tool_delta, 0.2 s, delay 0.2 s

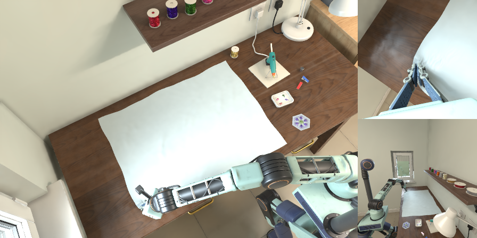R -207 1261 276, -41 90 14, 31 0 95, 2. Camera 1285, -5 88 47, 100 5 0

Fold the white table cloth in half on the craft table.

R518512456501501504504
